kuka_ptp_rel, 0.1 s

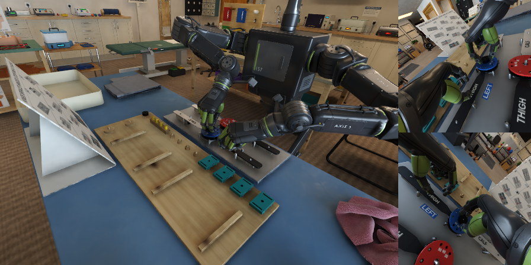R joints 102 16 -108 111 -124 71 -86, 453 29 62, 1 0 -100, 98 20 1, 15, tips 7 31 123, 26 59 125, 6 64 126, -10 41 57, -21 41 52. L joints 65 61 -74 111 89 -36 3, 471 136 49, 1 -35 -94, -71 66 -25, 23, tips 15 -29 124, 24 -67 125, 6 -67 125, -10 -40 66, -21 -39 60. Torso joints 324. Base. Camera 906 456 440, -57 -62 -55, -75 65 4

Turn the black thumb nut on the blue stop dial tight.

R: PTP_REL {A1 0.00, A2 -0.66, A3 0.06, A4 -0.30, A5 0.26, A6 1.18, A7 1.31}
R: GRIP(0.9)
R: SET_thumb({thumb_x 1.4, thumb_y -1.8, thumb_z 1.5})
L: GRIP(40.1)
